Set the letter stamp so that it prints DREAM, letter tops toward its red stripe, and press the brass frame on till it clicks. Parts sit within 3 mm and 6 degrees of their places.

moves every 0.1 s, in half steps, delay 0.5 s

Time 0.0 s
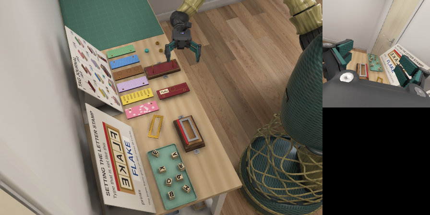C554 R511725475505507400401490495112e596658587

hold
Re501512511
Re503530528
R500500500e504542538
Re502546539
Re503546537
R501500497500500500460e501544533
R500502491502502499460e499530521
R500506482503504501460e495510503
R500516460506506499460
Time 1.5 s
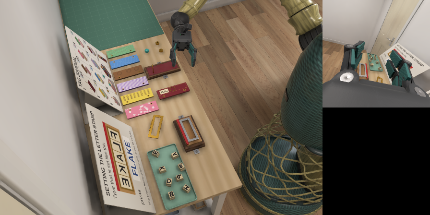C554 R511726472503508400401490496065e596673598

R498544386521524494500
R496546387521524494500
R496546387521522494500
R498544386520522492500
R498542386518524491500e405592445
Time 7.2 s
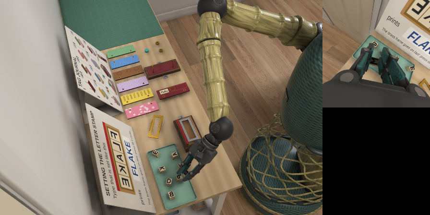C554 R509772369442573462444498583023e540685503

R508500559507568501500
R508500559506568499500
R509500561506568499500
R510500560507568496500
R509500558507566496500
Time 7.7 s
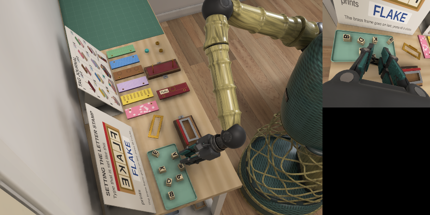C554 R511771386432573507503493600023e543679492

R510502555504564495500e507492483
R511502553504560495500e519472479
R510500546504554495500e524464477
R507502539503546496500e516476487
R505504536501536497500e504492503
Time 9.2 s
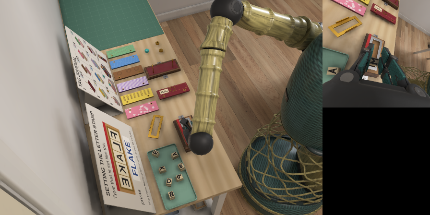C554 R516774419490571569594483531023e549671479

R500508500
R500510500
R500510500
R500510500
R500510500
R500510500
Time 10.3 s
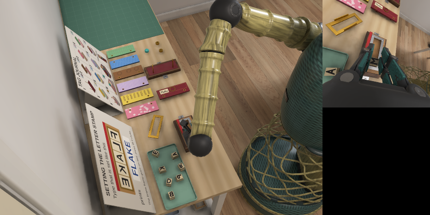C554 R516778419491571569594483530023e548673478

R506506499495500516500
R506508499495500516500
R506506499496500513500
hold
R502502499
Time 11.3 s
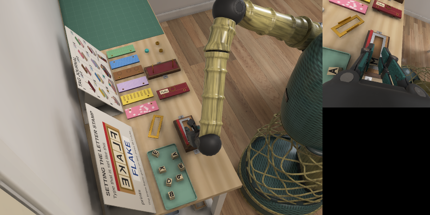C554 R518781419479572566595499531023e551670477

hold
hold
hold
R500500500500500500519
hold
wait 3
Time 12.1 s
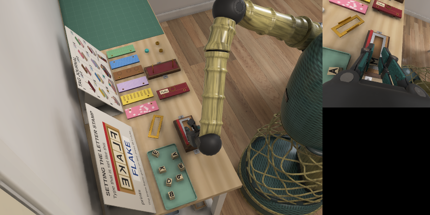C554 R518781419479573565595500531023e551669478

R502494499
R501484497
R497474495500490500500
R491468491500476500500
R486472489500458500500
R482484487500440500500
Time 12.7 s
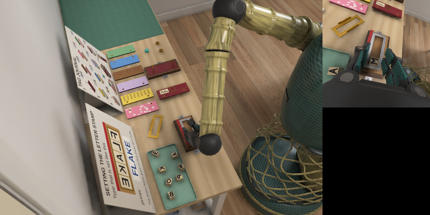C554 R518781419479573565595500531042e551669478

R484494486500432500500
R484494486500432500500
R486496485500430500500
R486498485500430500500
R486500485500430500500
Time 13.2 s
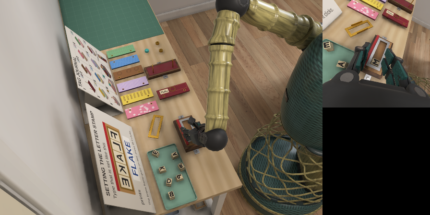C554 R515774417464573558585500553042e553664480

R483502484499430498500
R486502485497430499500
R486502485498430501500
R486500485500430500500
R487502484499430498500
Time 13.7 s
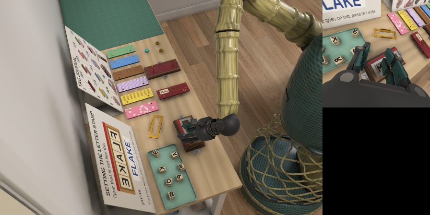C554 R511773412436573525535499594042e556658492

R488504486497430499500
R487504488497430499500
R486504487499432498500
R488506486499432498500
R491504487499438498500
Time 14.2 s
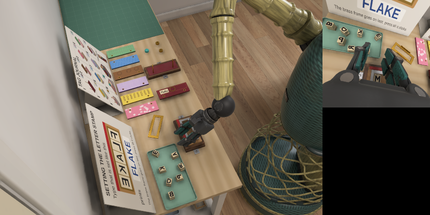C554 R507773407434573480470499596042e555659513

R492502488500448500500
R490500489498452501500e547426381
R489504488498448501500e531454385
R488510490500438500500e509488403
R488514490501434497500e487518426
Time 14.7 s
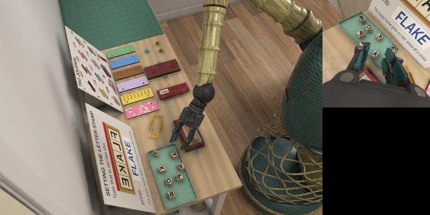C554 R504775404460573445419500559042e556660527

R488516490501434497500
R491518491502440499500
R492520493502450499500
R494518492500458500500
R495518494500468500500
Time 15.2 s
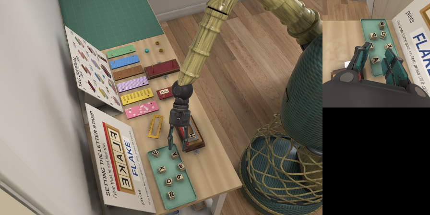C554 R501776400493572431400499509042e565647501

R497518495500478500500
R498512496500486500500
R499506498500492500500
hold
hold
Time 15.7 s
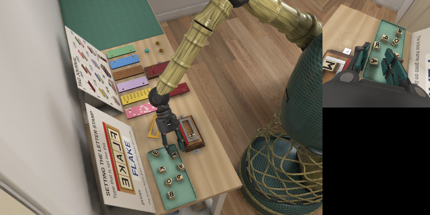C554 R499781398527573437408500460042e556658489

R502500499500500500494
R501504497
R501508497
R501510497500502500500
R500512500
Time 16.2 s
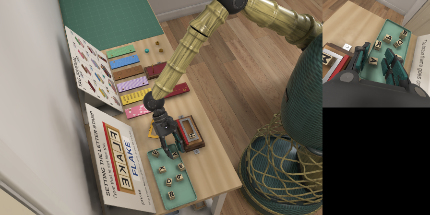C554 R498783398533573440412500452042e553663486

R500512500
R500512500
R500510500
R500510500
hold
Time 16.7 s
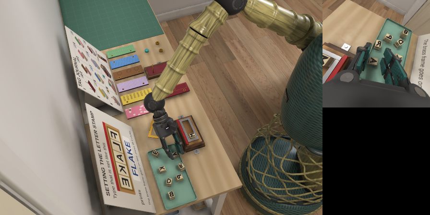C554 R498785397533573440412500452036e553664486

hold
hold
R502500499500500500478
hold
R500500500
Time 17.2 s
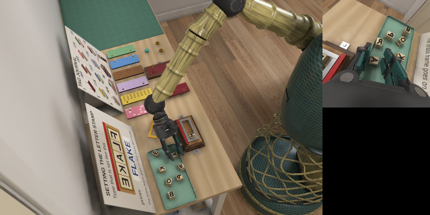C554 R498788397533573440412500452036e551666486

hold
hold
hold
R500490500
R500480500
R502462499
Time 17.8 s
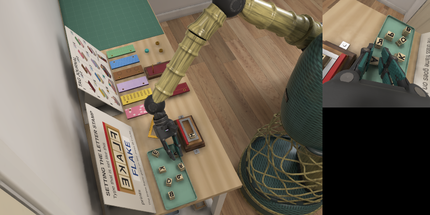C554 R498788397533573440412500452023e551666486

R504446503
R514432520499502503500
R530428536496506506500
R549448560494512510500
R560476577493516513500
R559494575493516513500
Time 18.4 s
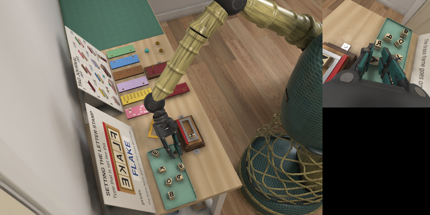C554 R498784397533573440412500452023e553663486

R552500566495514512500
R541506549497510508500
R530508536498506505500
R518512522
R507510510501500502500
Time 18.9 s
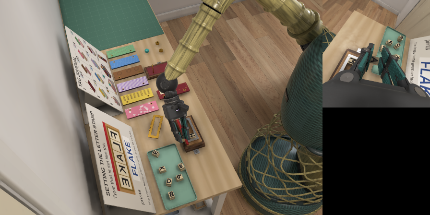C554 R508770410521573435408491461023e565646503

R501506502
hold
hold
R500500500
hold
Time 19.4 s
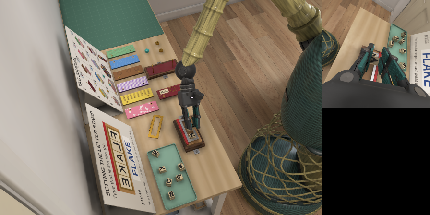C554 R518771423510571431406483469023e571643522

R499504498
R498510496500502500500
R499512494
R500510496
R499510498
R500510500
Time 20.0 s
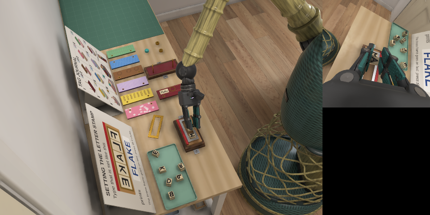C554 R518772423510572431406483469023e570643522

R500510500
R500510500
R502510499
R502508499
R503506501
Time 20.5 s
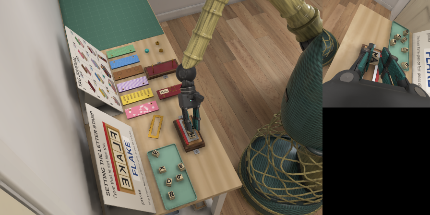C554 R518775422509572431406483470023e568645522

R503504501503500496500
R499504498504500491500
R497506495504500487500
R495508496505500484500
R495508496505500484500
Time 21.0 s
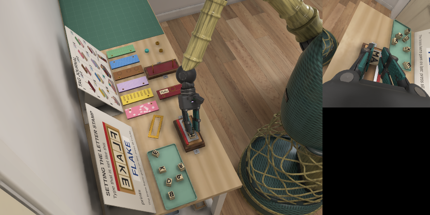C554 R518778422509572431406483470023e567647522

R495508496503500485500
R496506497503500489500
hold
hold
hold
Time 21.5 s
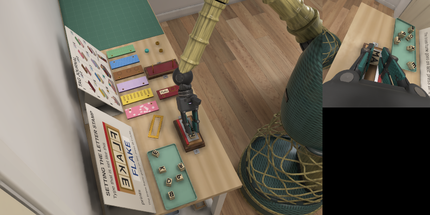C554 R517779422516573433405493469023e566646515

R499500498500500500519
hold
hold
R502500499
R502496499e504494495
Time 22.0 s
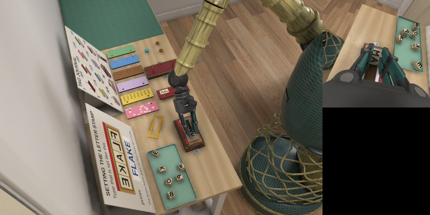C554 R517781421522573435405501469023e565647510

R500486500e509490495
R490472494500506500500e513484495
R472460485500514500500e517480489
R443466468500528500500e512488480
R409482450498550501500e498504470
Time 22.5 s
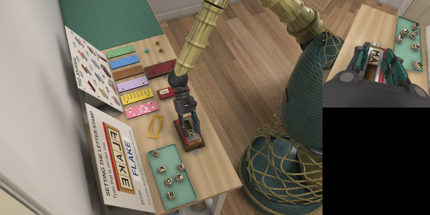C554 R517781421522573435405501469042e564647509

R391500441498562501500e486514464
R389506440499566503500
R398514446499560503500
R417526457499550503500
R439536468499540503500
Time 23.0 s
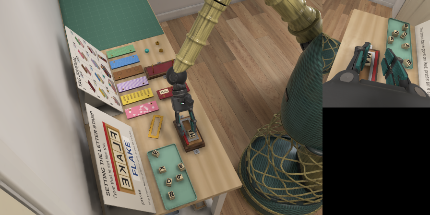C554 R510773417514573433402501481042e568644506

R459538481499528503500
R477532489501516502500
R488522495
R495512496
R499504498498502501500
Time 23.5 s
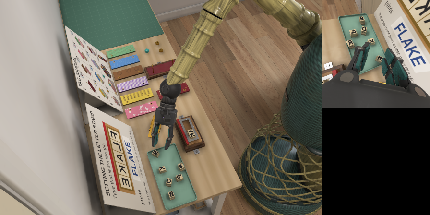C554 R483776402477573435406501534042e562650494

hold
hold
R500500500
R500504500500500500494
R498508501
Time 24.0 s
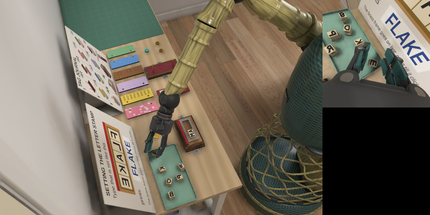C554 R476783399468573439411500546042e557657493

R500510500
R500510500
R500510500
R502512499
R502512499
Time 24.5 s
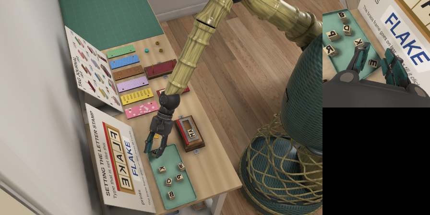C554 R476784399468572439412500547039e556658495

R500510500
hold
hold
hold
R500500500500500500478
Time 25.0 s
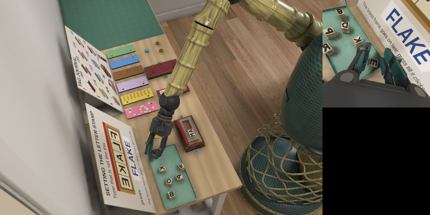C554 R476787399468572439412500547036e554661497

hold
hold
hold
hold
hold
R502490499
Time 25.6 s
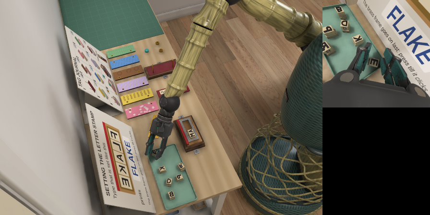C554 R476788399468572439412500547033e553662498

R502478499
R502458499
R503442501500504500500
R514436511500522500500
R526442520499542498500
R532462527498552496500e499498595
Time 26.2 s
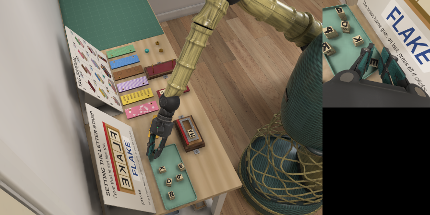C554 R476787399468572439412500547023e553661498

R529482526497552495500
R529492521496554497500
R532496524495562498500
R537496528495568498500e496504493
R537498528496570500500e508486458
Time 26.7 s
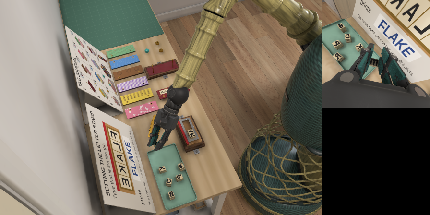C554 R480772402456572447424501565023e562650500

R538500526497570499500e512482440
R539502527497570499500e513482433
R538502530496570500500e511484429
R538502530496570502500
R539500527496570502500
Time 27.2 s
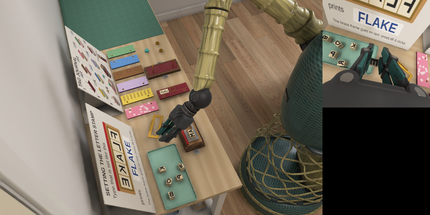C554 R489770410435572476472507596023e558655515

R541500526496570502500
R540502529496570502500
R540502529497568504500
R535502525499564503500
R532504522499556503500
